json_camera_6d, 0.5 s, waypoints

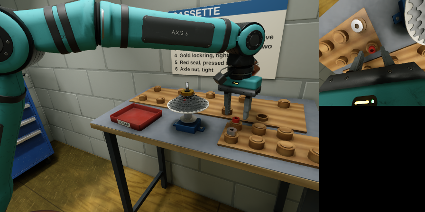R 247 22 589, 10 91 41, -70 -23 67, 48. Base. Camera 351, -10 -91 -41
{"arm": {"position": [0.247, 0.022, 0.589], "rotation": [-0.705, 0.354, -0.615, -0.703, -0.230, 0.673], "gripper": 0.048}, "base": [0.000, 0.000, 0.000]}

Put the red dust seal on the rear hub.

{"arm": {"position": [0.249, 0.037, 0.597], "rotation": [-0.707, 0.353, -0.613, -0.701, -0.232, 0.675], "gripper": 0.031}, "base": [0.000, 0.000, 0.000]}
